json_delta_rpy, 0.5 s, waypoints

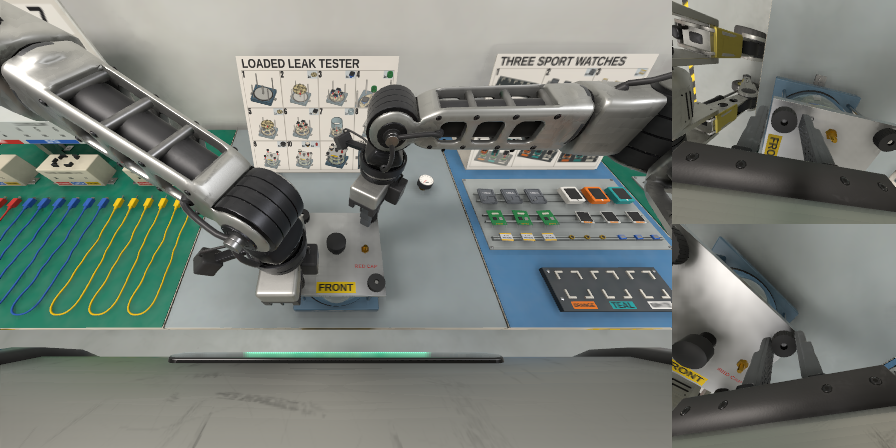R 369 -70 146, 0 0 -100, 84 -54 0, 28. L 229 70 146, 0 0 -100, 100 0 0, 40. Base. Head 0 58. Camera 109 0 524, 53 0 -85, 0 -100 0

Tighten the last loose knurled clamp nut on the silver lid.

{"right": {"position": {"x": 0.9, "y": -1.0, "z": 0.1}, "rotation": {"roll": 0.5, "pitch": -0.3, "yaw": -68.4}, "grip": 0.16}, "left": {"position": {"x": 0.2, "y": 0.2, "z": 0.1}, "rotation": {"roll": -0.1, "pitch": -0.3, "yaw": 68.0}}, "base": {"forward": 0.1, "left": 0.0, "turn_left": 0.0}, "head": {"pan": 0.1, "tilt": 0.0}}
